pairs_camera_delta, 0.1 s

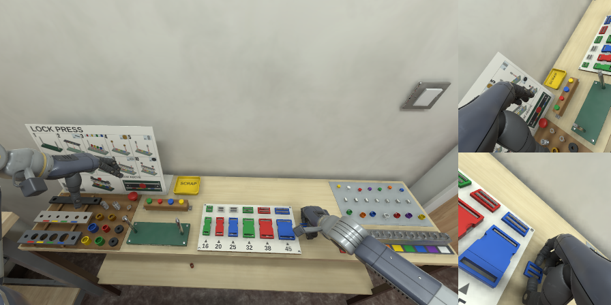R 271 268 702, 0 72 70, 0 -70 72, 10, tips 18 29 106, 18 64 107, 7 43 71, -10 40 63, -21 39 57. L -348 95 527, 0 72 70, -54 59 -60, 96, tips 15 12 123, 21 -106 124, 4 -106 125, -13 -107 122, -28 -104 102. Base. Camera 1481, 0 -71 -70

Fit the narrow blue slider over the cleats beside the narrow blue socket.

R: position x=+0 y=-7 z=-7 grip=-10 thumb thumb_x=+0 thumb_y=+3 thumb_z=-1 index index_x=+0 index_y=-4 index_z=-1 middle middle_x=+0 middle_y=+0 middle_z=-2 ring ring_x=+0 ring_y=+0 ring_z=-2 little little_x=+0 little_y=+0 little_z=-2 | L: position x=+0 y=+0 z=+0 | base forward=+0 left=+0 turn_left=+0.0
